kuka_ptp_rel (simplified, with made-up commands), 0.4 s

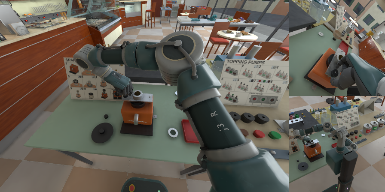R joints 112 -16 -107 64 108 -115 162, 481 145 203, 0 -1 -100, 3 -100 1, 21, tips 15 22 125, 15 72 125, 6 43 74, -10 40 66, -21 38 59. Torso joints 614. Base. Head 6 46. Camera 134 8 556, 69 7 -72, 10 -99 0

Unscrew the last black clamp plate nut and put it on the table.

PTP_REL {A1 -0.12, A2 -0.02, A3 -0.06, A4 0.12, A5 -0.03, A6 0.12, A7 0.16}
GRIP(21.3)
SET_index({index_x -0.8, index_y 1.5, index_z 1.0})
